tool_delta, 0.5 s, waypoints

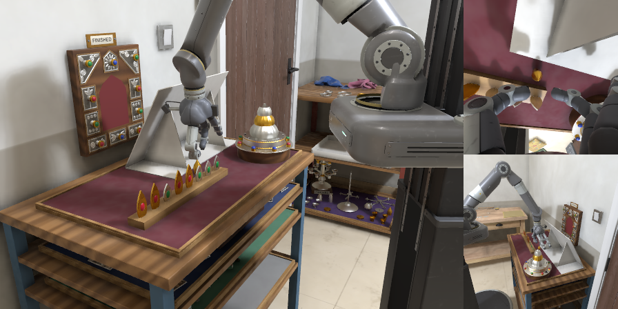R -96 403 1153, 4 99 13, 23 -14 96, 36, tips 0 -31 158, 30 125 157, 0 28 160, -30 124 157. Base. Camera 486, 0 34 94, 100 0 0

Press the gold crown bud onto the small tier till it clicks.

R510498504500501500499t500500501i500499501m500500500r500500501 B500500500
